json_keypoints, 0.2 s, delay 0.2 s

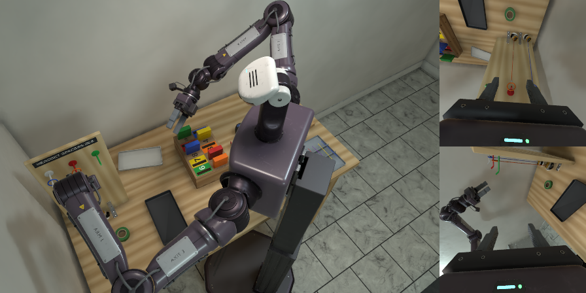R 418 -62 479, 9 90 -44, -3 -44 -90, 66. L 568 281 465, 45 -31 -84, 56 83 0, 60. Base. Camera -51 600 1454, 23 -54 -81, -91 -41 1
{"right": {"points": [406.7, -169.9, 531.6, 418.7, -43.8, 517.7, 416.6, -81.1, 440.8]}, "left": {"points": [514.3, 317.4, 565.6, 590.7, 313.7, 464.9, 545.7, 247.8, 464.8]}, "base": [0.0, 0.0, 0.000]}

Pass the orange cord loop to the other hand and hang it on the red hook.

{"done": true}
